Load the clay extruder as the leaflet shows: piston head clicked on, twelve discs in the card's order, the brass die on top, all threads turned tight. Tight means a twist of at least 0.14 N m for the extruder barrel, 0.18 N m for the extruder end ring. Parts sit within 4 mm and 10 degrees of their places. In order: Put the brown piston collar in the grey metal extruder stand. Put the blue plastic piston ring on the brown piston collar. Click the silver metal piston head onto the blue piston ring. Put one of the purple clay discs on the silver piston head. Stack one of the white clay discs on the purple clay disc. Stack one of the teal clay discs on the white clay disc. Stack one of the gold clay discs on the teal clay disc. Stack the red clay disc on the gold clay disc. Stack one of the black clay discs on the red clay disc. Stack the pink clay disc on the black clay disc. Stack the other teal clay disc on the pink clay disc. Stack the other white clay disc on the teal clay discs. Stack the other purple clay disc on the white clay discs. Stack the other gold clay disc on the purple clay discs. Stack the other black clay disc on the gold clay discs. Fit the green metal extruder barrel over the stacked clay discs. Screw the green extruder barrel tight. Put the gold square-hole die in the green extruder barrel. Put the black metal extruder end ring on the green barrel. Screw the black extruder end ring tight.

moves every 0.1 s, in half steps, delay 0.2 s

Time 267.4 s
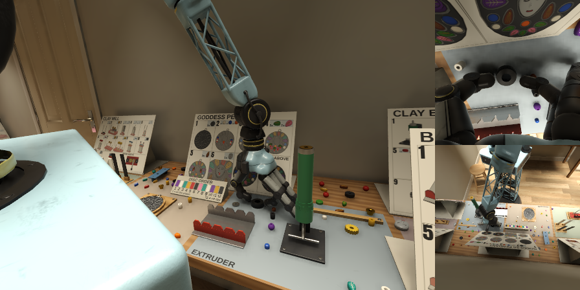C516 R524589391503600498580496441042t500466658i530619662m500531660r470625656e468419372

Rm500495500
Rm500495500
Rt500503500m500495500
Rt500499499m500498499r500499501
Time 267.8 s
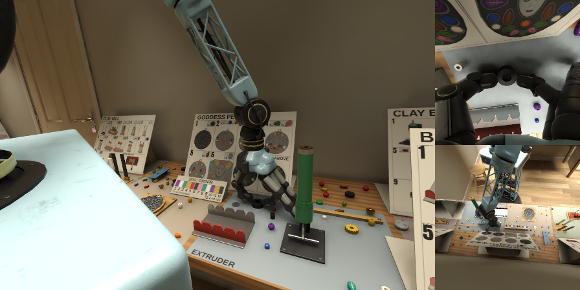C516 R524588391503600498580496441031t500471658i530619662m500526660r470625656e468419372

Rt500500499i500503498m500496498r500494505
Ri500499500r500493506
Rt500503499i500497502m500495498r500493506
Ri500495504r500492506
R502496499i500492506r500492506
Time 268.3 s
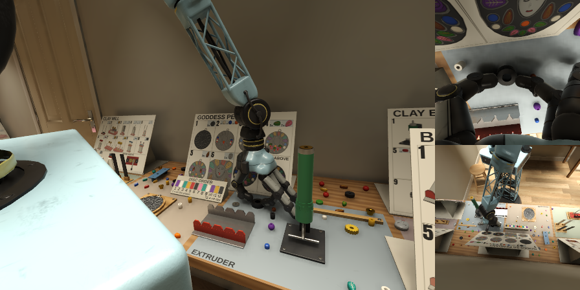C516 R524588391503600498580496441029t500471658i530619662m500524660r470621660e468419372

R500482497r500492505
R500462497500496500500i500496503r500493504
R501440494500488500500i500497502r500494503e478458474
R504420492500474500500e478444461
